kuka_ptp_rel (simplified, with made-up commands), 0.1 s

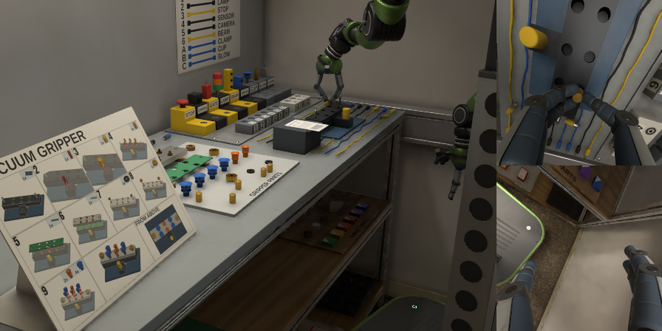R joints 14 -34 74 14 -48 16, 147 -236 720, 44 -24 -87, 64 -60 49, 126, tips 0 -75 146, 12 74 147, -12 74 147. L joints -40 27 57 -36 -71 -106, 547 -101 948, -5 -2 -100, 89 45 -5, 5, tips 0 12 145, 12 -9 146, -12 -10 146. Torso joints 823. Base. Camera -642 1526 1440, 65 -67 -35, -71 -70 1

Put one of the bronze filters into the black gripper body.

R: PTP_REL {A1 0.14, A2 0.00, A3 0.00, A4 -0.03, A5 -0.02, A6 -0.12}
L: PTP_REL {A1 0.00, A2 -0.12, A3 0.20, A4 0.01, A5 -0.07, A6 -0.06}
L: GRIP(0.0)
